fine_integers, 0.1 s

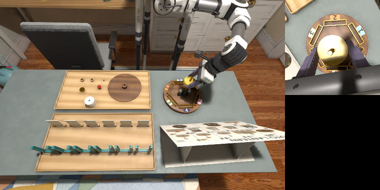R 533 216 951, -2 -41 -91, -100 6 0, 57. Base. Camera 995 74 1509, -50 -10 -86, -24 97 2
53284,21628,95083,19260,-20374,4208,5670,0,0,0

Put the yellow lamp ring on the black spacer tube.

53332,21618,92193,19278,-20388,4209,4665,-3,6,1
